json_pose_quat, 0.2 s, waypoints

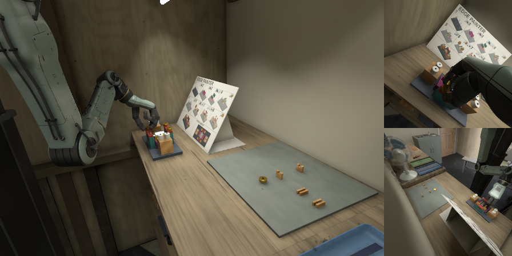R 239 458 929, 3 2 -100, 92 40 4, 18, tips 14 35 148, 31 76 150, 7 70 148, -14 52 67. Base. Camera 383 -501 1277, 6 93 -37, 99 -9 -7
{"arm": {"position": [0.239, 0.458, 0.929], "rotation": [0.009, 0.548, 0.836, 0.016], "gripper": 0.018, "thumb": [0.014, 0.035, 0.148], "index": [0.031, 0.076, 0.150], "middle": [0.007, 0.070, 0.148], "ring": [-0.014, 0.052, 0.067]}, "base": [0.000, 0.000, 0.000]}

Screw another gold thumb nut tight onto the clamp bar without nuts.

{"arm": {"position": [0.239, 0.459, 0.929], "rotation": [0.012, 0.545, 0.838, 0.016], "gripper": 0.042, "thumb": [0.020, 0.023, 0.149], "index": [0.030, 0.087, 0.150], "middle": [0.008, 0.089, 0.149], "ring": [-0.014, 0.049, 0.074]}}
